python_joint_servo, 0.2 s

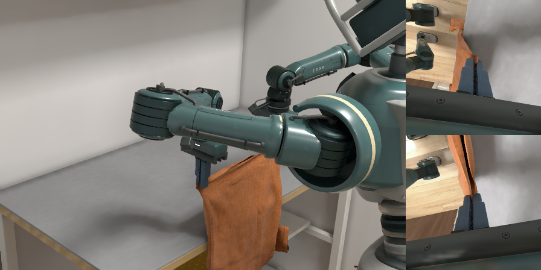R joints 101 42 -107 114 -87 78 -19, 409 -150 928, 1 0 -100, 100 0 1, 3. L joints 102 41 -108 114 93 -77 -19, 409 150 928, 1 0 -100, 100 0 1, 3. Torso joints 383. Base. Camera -410 1079 1545, 62 -70 -37, -74 -67 4
right.servo_j([1.755, 0.725, -1.864, 1.986, -1.521, 1.356, -0.333])
right.gripper.move(0.003)
left.servo_j([1.775, 0.720, -1.888, 1.986, 1.630, -1.344, -0.337])
left.gripper.move(0.003)
torso.move(0.383)
base.move(0.000, 0.000, 0.000)

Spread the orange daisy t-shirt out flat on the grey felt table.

right.servo_j([1.705, 0.681, -1.901, 1.866, -1.581, 1.283, -0.397])
right.gripper.move(0.000)
left.servo_j([1.710, 0.673, -1.910, 1.861, 1.564, -1.284, -0.396])
left.gripper.move(0.002)
